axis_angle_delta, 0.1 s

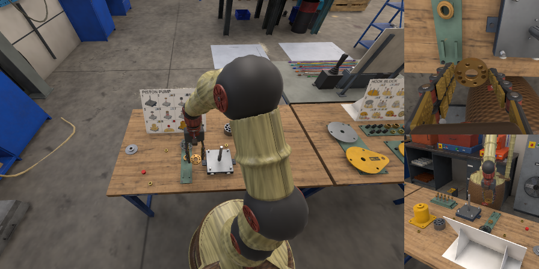R 438 24 1002, -26 9 -96, -28 -96 -1, 57. Base. Camera 45 161 1734, 56 -25 -79, -40 -92 0

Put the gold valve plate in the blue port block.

position: -0.1 -4.2 3.7; rotation: -0.07 0.03 -1.00 6.8; gripper: 4.7
base: 0.0 0.0 0.0
